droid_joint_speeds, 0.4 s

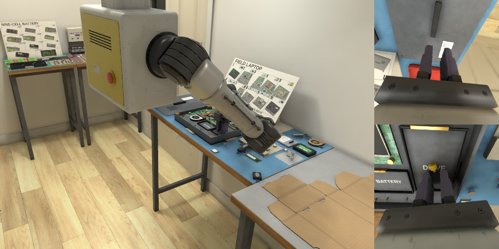R joints 44 19 -69 102 48 -99 62, 429 -31 38, 0 0 -100, 14 -99 0, 15. L joints 78 60 -96 95 83 -74 32, 519 385 124, 0 0 -100, 7 100 0, 17. Torso joints 377. Base. Camera -433 -840 624, 57 70 -44, 79 -62 3

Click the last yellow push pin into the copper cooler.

[-0.02, 0.00, -0.01, -0.03, -0.02, 0.04, -0.02, 0.84, 0.00, 0.00, 0.00, 0.00, 0.00, 0.00, 0.00, 0.81, 0.000, 0.000, 0.000, 0.000]
